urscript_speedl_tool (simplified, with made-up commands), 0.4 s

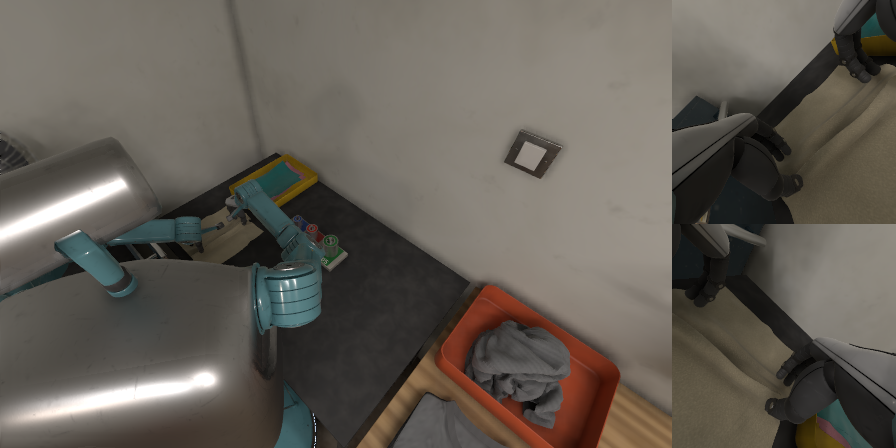R -347 872 762, 0 100 0, -71 0 71, 31, tips 15 24 124, 21 70 125, 4 70 125. L -470 872 639, -1 100 1, 70 1 -72, 32, tips 15 -24 124, 21 -70 125, 4 -71 125. Base. Camera 903, 1 76 65, 100 -1 0

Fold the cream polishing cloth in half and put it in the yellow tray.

right: speedl(in_tool([0.000, 0.013, -0.003, 0.00, 0.00, 0.00]), a=5)
right: rq_move(172)
right: set_thumb([0.000, 0.000, 0.000])
right: set_index([0.000, 0.000, 0.000])
right: set_middle([0.000, 0.000, 0.000])
left: speedl(in_tool([-0.001, -0.011, -0.004, 0.00, 0.00, 0.00]), a=5)
left: rq_move(170)
left: set_thumb([0.000, 0.000, 0.000])
left: set_index([0.000, 0.000, 0.000])
left: set_middle([0.000, 0.000, 0.000])
set_base([0.000, 0.000, 0.000])
